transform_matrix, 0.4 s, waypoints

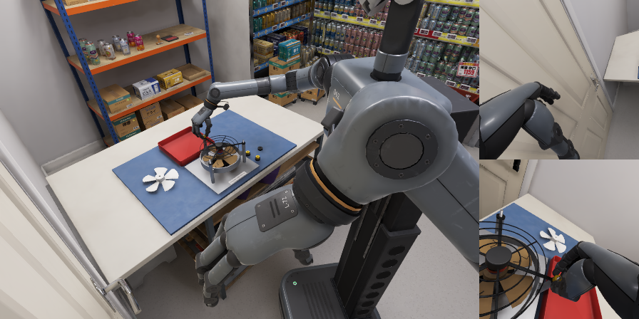R 530 -537 153, -1 1 -100, 93 36 0, 9, tips 16 33 123, 24 58 125, 6 60 124, -13 40 65. L 429 416 615, 0 0 -100, -100 0 0, 96, tips 17 13 122, 29 -106 123, 6 -107 125, -18 -107 121. Base. Camera 459 601 946, -6 -76 -65, -99 12 -5
right matrix: -0.364 0.931 -0.007 0.530 0.931 0.364 0.011 -0.537 0.013 -0.002 -1.000 0.153; gripper: 0.009; thumb: 0.016 0.033 0.123; index: 0.024 0.058 0.125; middle: 0.006 0.060 0.124; ring: -0.013 0.040 0.065
left matrix: 0.000 -1.000 0.000 0.429 -1.000 0.000 0.000 0.416 0.000 0.000 -1.000 0.615; gripper: 0.096; thumb: 0.017 0.013 0.122; index: 0.029 -0.106 0.123; middle: 0.006 -0.107 0.125; ring: -0.018 -0.107 0.121
base: 0.000 0.000 0.000

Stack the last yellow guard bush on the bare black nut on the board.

right matrix: -0.364 0.931 -0.006 0.529 0.931 0.364 0.011 -0.536 0.013 -0.002 -1.000 0.168; gripper: 0.000; thumb: 0.018 0.041 0.121; index: 0.025 0.054 0.124; middle: 0.006 0.057 0.123; ring: -0.013 0.040 0.061
